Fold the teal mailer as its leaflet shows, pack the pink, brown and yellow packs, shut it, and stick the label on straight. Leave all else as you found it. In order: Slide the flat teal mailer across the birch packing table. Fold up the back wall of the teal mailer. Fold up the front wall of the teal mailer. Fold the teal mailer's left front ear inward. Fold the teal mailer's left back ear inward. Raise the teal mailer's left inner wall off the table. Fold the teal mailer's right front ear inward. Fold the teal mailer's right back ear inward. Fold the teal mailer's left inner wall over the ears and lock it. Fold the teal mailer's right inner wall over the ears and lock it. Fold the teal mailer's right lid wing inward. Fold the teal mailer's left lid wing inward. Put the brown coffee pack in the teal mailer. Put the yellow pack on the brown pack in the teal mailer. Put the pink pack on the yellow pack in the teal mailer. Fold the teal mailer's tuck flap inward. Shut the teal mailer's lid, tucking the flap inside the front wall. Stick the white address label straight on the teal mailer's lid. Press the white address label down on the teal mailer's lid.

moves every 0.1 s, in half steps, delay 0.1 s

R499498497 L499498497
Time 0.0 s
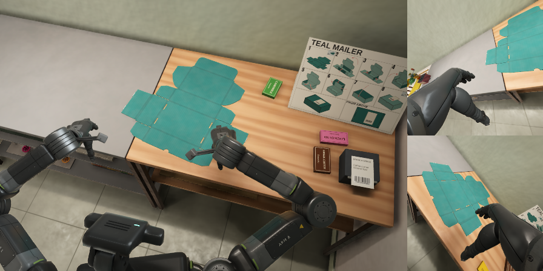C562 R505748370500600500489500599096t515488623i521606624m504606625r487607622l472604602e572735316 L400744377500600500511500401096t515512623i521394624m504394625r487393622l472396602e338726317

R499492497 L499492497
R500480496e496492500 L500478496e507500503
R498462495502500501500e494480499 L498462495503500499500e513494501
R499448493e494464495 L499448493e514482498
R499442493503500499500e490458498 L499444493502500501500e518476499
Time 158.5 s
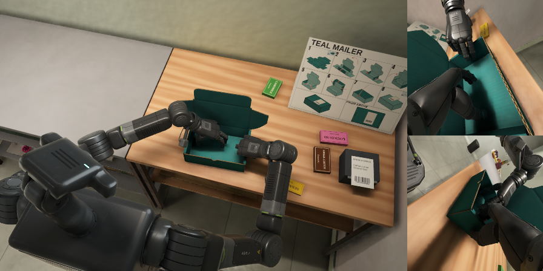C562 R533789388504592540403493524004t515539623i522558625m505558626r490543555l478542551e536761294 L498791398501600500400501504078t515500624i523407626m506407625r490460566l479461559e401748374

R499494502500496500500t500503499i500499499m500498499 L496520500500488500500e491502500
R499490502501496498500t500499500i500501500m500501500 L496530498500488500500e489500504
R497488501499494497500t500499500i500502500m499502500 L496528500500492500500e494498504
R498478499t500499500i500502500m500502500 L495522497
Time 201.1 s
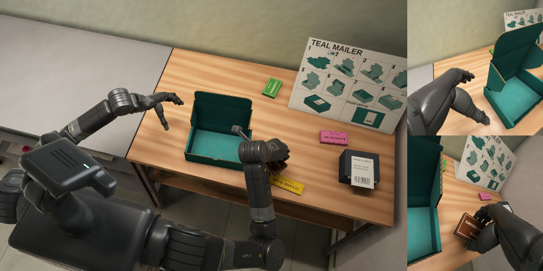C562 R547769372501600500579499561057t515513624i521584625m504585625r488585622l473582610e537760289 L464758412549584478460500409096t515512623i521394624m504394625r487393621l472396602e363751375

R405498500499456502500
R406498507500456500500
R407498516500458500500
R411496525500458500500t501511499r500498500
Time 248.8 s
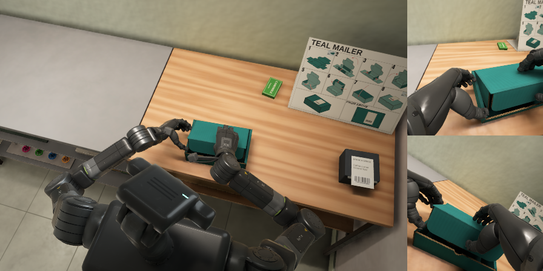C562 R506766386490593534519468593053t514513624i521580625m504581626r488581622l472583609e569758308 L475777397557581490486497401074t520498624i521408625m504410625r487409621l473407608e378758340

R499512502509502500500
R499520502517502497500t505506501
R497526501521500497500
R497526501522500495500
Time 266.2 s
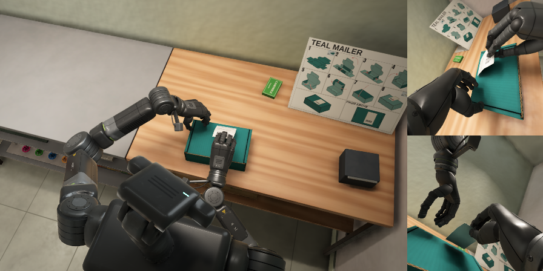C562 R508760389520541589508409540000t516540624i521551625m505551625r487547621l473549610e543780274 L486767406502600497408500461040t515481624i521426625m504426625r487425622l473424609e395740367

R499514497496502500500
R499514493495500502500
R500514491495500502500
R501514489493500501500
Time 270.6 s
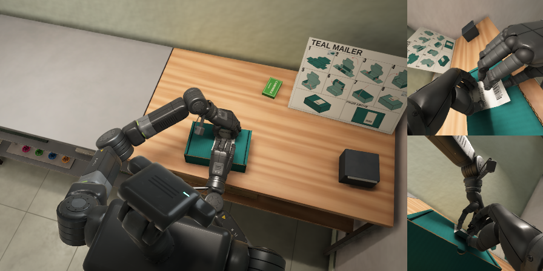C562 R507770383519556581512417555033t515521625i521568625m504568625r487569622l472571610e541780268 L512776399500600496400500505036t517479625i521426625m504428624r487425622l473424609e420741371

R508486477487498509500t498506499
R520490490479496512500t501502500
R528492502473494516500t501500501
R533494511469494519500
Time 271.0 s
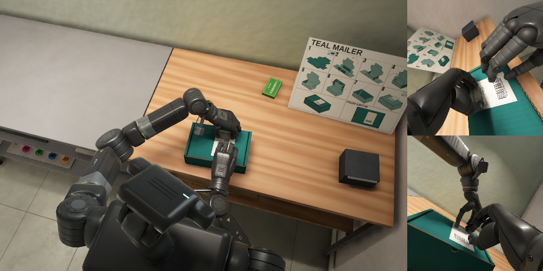C562 R509768379514564575516424563027t514527624i521568625m504568625r487569622l472571610e542780266 L512776399500600497400500504036t517478624i521426625m504428624r487425622l473424609e420741371

R535496514468492522500t501499500
R536498517466492522500e552484550
R538498518466492522500
R536498517466492522500
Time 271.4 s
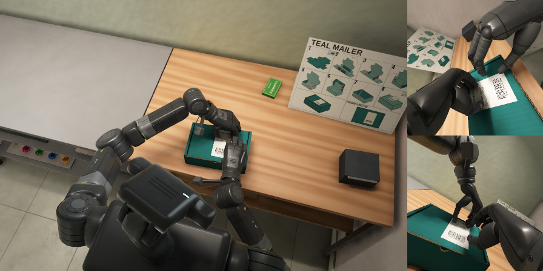C562 R516768381500580560522442578028t515526624i521568625m504568625r487569622l472571610e550778273 L512776399500600497400500504036t517479624i521426625m504428624r487425622l473424609e420741371

R537498515466492522500
R536498517466492522500
R536500517466492522500
R531502514467494524500
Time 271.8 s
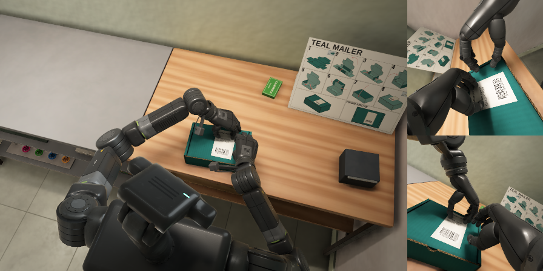C562 R522769383486590540524464590028t515525624i521568625m504568625r487569622l472571610e559774282 L512776399500600497400500504037t517479624i521426625m504428624r487425622l473424609e420741371

R527506513465494523500
R517510510468492522500
R510514507472492518500
R505518504477494516500
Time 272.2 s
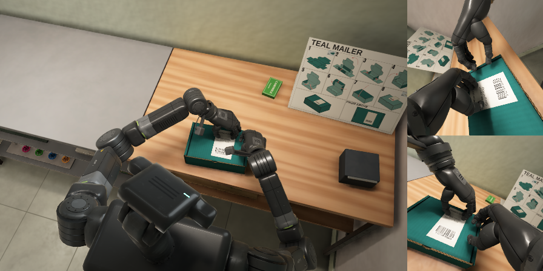C562 R526770385470594519523488597028t515525624i521568625m504568625r487569622l472571610e564769290 L512776399500600497400500504037t517479624i521426625m504428624r487425622l473424609e420741371

R503520503483496512500
R501522503488498508500
R499524502
R497520501
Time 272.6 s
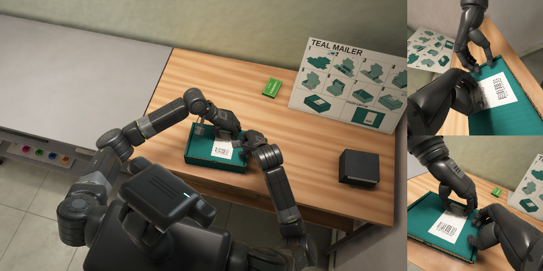C562 R527774385463593508521500598028t515525624i521568625m504568625r488568621l472571610e565768293 L512776399500600497400500504037t517479624i521426625m504428624r487425622l473424609e420741371

hold
R497514497
Rr499502502
Rr499503502
L497506501
Rr499503503 L496494500
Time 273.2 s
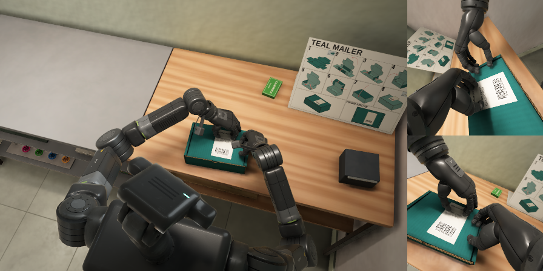C562 R527775385464593509521499598028t515525624i521568625m504568625r488567620l472571610e565768293 L512776399500600497400500504037t517479624i521426625m504428624r487425622l473424609e420741371

Rr499504503 L497480497
L496472489t499502500
Rr498505503 L496470480t500501500
Rr498506503 L493480472500498500500
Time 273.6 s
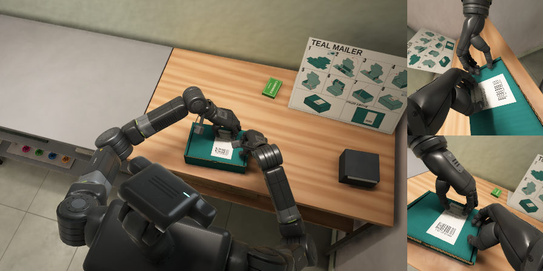C562 R527774386464593509521499598028t515525624i521568625m504568625r488566621l472571610e565768293 L512773398500600497400500504039t515480624i521426625m504426625r487425622l473424609e420740371

Rr498507503 L494486466
L492494461
Rr498507503 L493498459e479504497
L493502459
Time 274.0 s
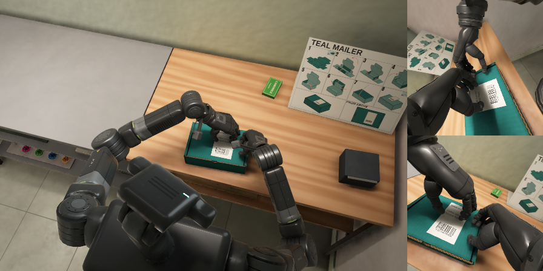C562 R527774385464593509521499598028t515526624i521568625m504568625r488567621l472571610e565768293 L510771391500600497400500503039t515480624i521426625m504426625r487425622l473424609e417741371

Rr498508503 L493504459
L493508459
Rr499508503 L491510463
Rr499509503 L494506475
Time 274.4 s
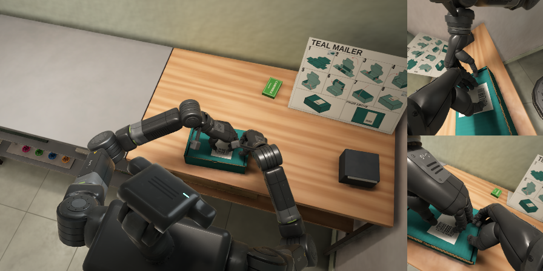C562 R527774385464593509521498598028t515526624i521568625m504568625r487567621l472571610e565768293 L509772383500600497400500503039t515480624i521426625m504426625r487425622l473424609e413742370

L498502490
hold
Rr498509502
Rr498510502
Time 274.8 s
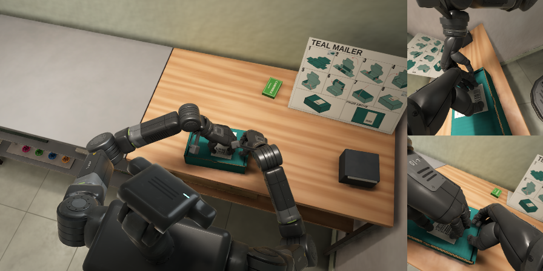C562 R527774385464593509522499598028t515526624i521568625m504568625r488568621l472571610e565768293 L508772381500600497400500503039t515480624i521426625m504426625r487425622l473424609e412743369

hold
Rr498510503
L499500502
Rr498510503
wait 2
L499508502
Rr498511503 L499514502
L499518502
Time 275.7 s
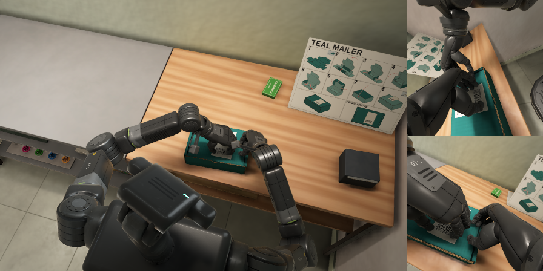C562 R527774385464593509522499598028t515526624i521568625m504568625r488568621l472571610e565768293 L508773381500600497400500503039t515480624i521426625m504426625r487425622l473424609e412744369

L501516503
Rr498511504 L501514507
L503508512
L504504520
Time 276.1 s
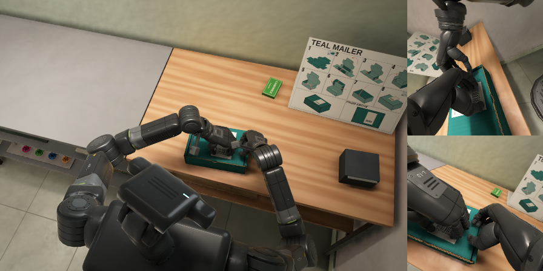C562 R527774385464593509522499598028t515526624i521568625m504568625r487568621l472571610e565768293 L508776382500600497400500503039t515480624i521426625m504426625r487425622l473424609e411745368

L505502527
L506500534m500499500
L508500539
Rr498512503 L509500542
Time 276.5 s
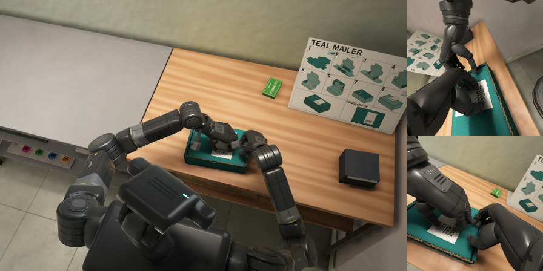C562 R527774385464593509522498598028t515526624i521568625m504568625r487569622l472571610e565768293 L509776387500600497400500503039t515480624i521426625m504427625r487425622l473424609e413744368

L508500539m500499501
L508500539
Rr498512502 L508500539m499498501
L507500541
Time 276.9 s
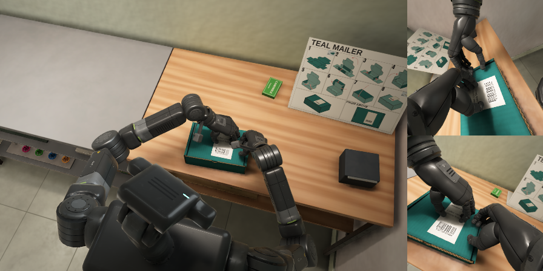C562 R527774385464593509522498598028t515526624i521568625m504568625r487569622l472571610e565768293 L511776394500600496400500503039t515480624i521426625m504427625r487425622l473424609e417742370

L507500538
L503502526
L503502512
hold
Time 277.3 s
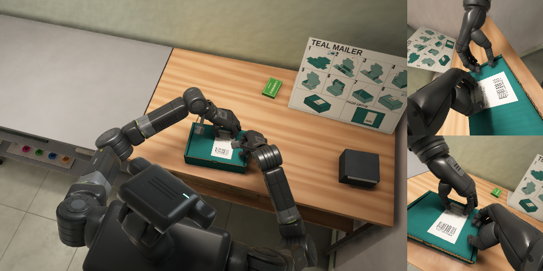C562 R527774385464593509522499598028t515526624i521568625m504568625r487569621l472571610e565768293 L512776400500600496400500504039t515480624i521426625m504426625r487425622l473424609e420740371

Rr498512503 Lm500498501
hold
L500504496
L497506488
L495508478m501498501
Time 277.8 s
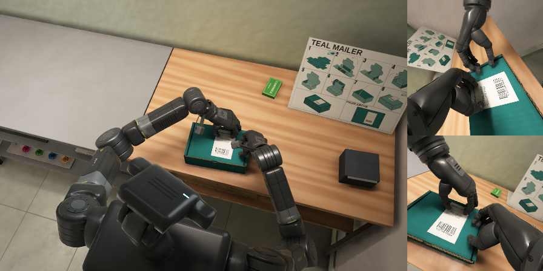C562 R527774385464593509522499598028t515526624i521568625m504568625r487569621l472571610e565768293 L512776400500600497400500503039t515480624i521426625m504426625r487425622l473424609e420740371

L492508470
L491508463
L491508463
L492508461
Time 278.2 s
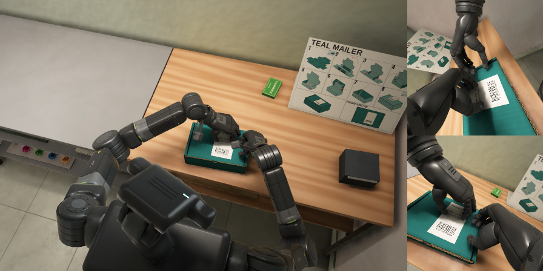C562 R527774385464593509522499598028t515526624i521568625m504568625r487569621l472571610e565768293 L511776394501600497400501503039t515480624i521426625m504426625r487425622l473424609e417742370

L492508461
Rr498512504 L490508460
L489508462
L490508465
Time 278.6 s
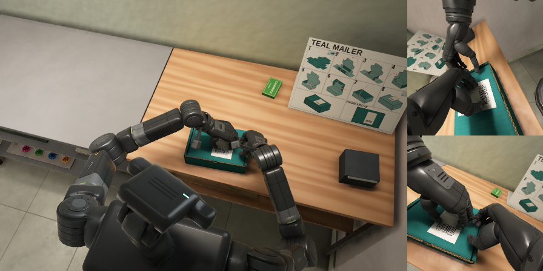C562 R527774385464593509522499598028t515526624i521568625m504568625r487569622l472571610e565768293 L510776387501600497400501503039t515480624i521426625m504425625r487425622l473424609e414744368

L493510468
L494510475
Lm500499501
hold
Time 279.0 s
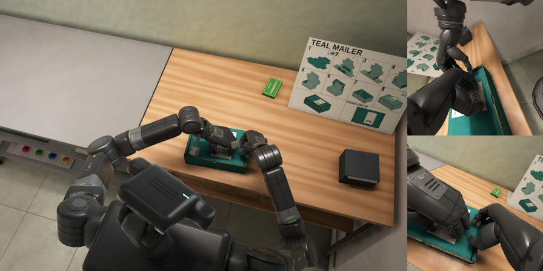C562 R527774385464593509522499598028t515526624i521568625m504568625r487569622l472571610e565768293 L509776382501600498400501503039t515480624i521426625m504426625r487425622l473424609e411746367

Rr498513502
hold
R499514502t500496500i500503500m500503500r498516502l500503500 L498506499t500503500i500497500m501496501r500497500l500497500
R500496500t500491500i500509500m500509500r499523501l500509500 L496490500t500509500i500491500m501490501r500492500l500492500
R506474496t500486500i500514500m500514500r499524501l500513500 L491472500t500514500i500486500m501482500r500487500l500486500
R517452488t500483500i500517500m500515500r500528497l500517499 L479456502t500517500i500483500m501479500r500484500l500485498
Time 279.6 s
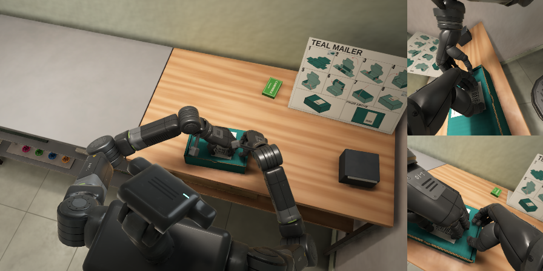C562 R527774385464593508522500598039t515520624i521574625m504574625r486584623l472577610e565768293 L508776381500600497400500503050t515485625i521421625m505419626r487420622l472418609e411746367

R532438478t500482500i500517500m500517500r501514497l500516497 L462452500t500518500i500483500m500483499r500483500l500486496
R553434463t500482500i500517500m500518500r501507499l500515495 L439454503t500518499i500486500m499486500r500482500l500488494
R568432452t501485500i500517500m500518500r501504501l500512494 L423456504t500513499i500490500m499490500r500489500l500491496
R578434446t500487499i500512499m500513500 L409458506r500493500l500494497
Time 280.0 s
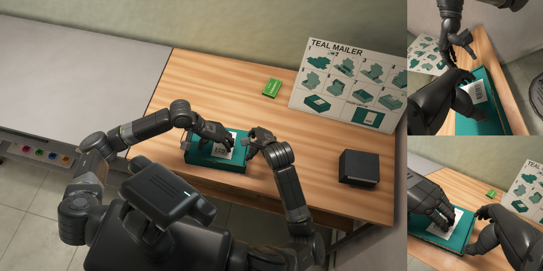C562 R535763380463593508522500598084t515498625i521596625m504596626r487602621l473596606e570765294 L500767382500600497400500503095t515508624i521399625m504397626r487398622l473401605e406742369

R575438449r500504500l499506497 L402462507i500496499r500497500
R552458464r500502500 L395462509e408468484
R521480483l499504498 L397462508
L395460509
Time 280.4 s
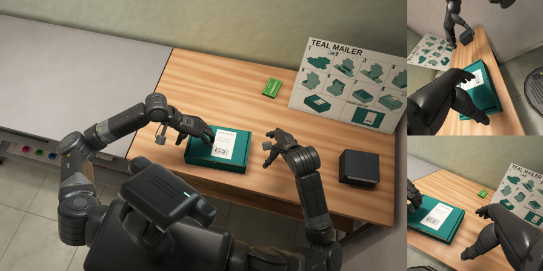C562 R547753372463593508522500598096t515488623i521606624m504606626r488607621l472603603e580759288 L481760384500600497400500503096t515512623i521395624m504393626r487393622l472396602e390738366

L404464508
L434476505
hold
hold
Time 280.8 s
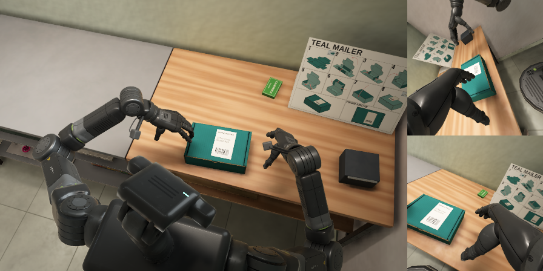C562 R547752372463593508521500598096t515488623i521605624m504606626r488607622l472604602e580759288 L465754385500600497400500503096t515512623i521394624m504393626r487393622l472396602e375732361

hold
hold
hold
R498498499 L498498499
L497498497
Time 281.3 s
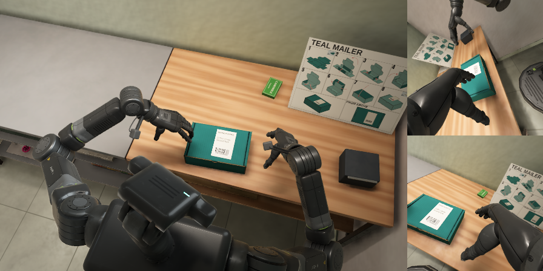C562 R547753372463593508521500598096t515488623i521605624m504606626r488607622l472604602e580759288 L466754385500600496400500503096t515512623i521394624m504393626r487393622l472396602e375732361

R498498499
hold
hold
hold
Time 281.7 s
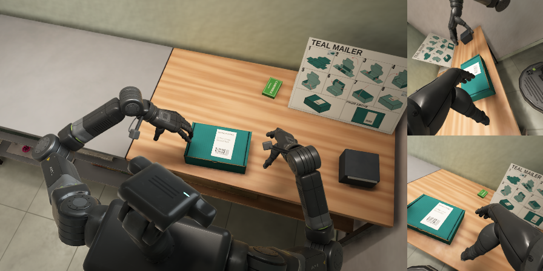C562 R547753372463593508521500598096t515488623i521605624m504606626r488607622l472604602e580759288 L465754385500600497400500503096t515512623i521394624m504393626r487393622l472396602e375732361

hold
hold
hold
hold
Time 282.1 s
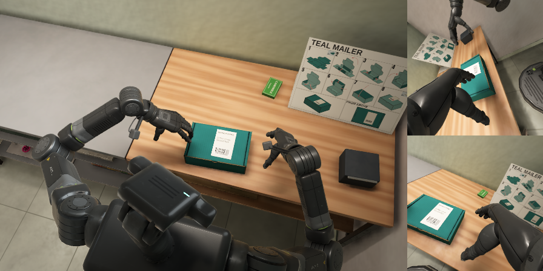C562 R547753372463593508521500598096t515488623i521605624m504606626r488607622l472604602e580759288 L465754385500600496400500503096t515512623i521394624m504393626r487393622l472396602e375732361

hold
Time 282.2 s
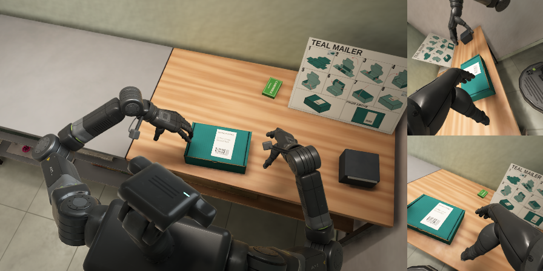C562 R547753372463593508521500598096t515488623i521605624m504606626r488607622l472604602e580759288 L465754385500600496400500503096t515512623i521394624m504393626r487393622l472396602e375732361

hold
hold
hold
hold
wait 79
done
